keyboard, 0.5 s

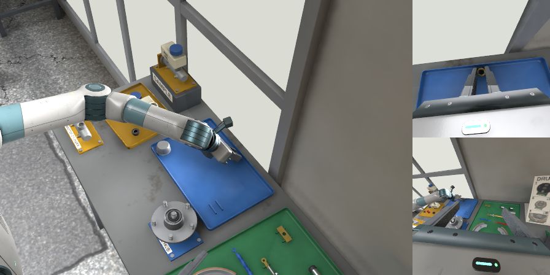R 46 778 289, 47 43 77, 71 35 -62, 128. L 107 1105 852, 49 80 34, 57 0 -82, 23. Camera 1130, 1 77 64, 100 -1 0

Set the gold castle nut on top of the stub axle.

L> a7 r19 s12 e4 x23
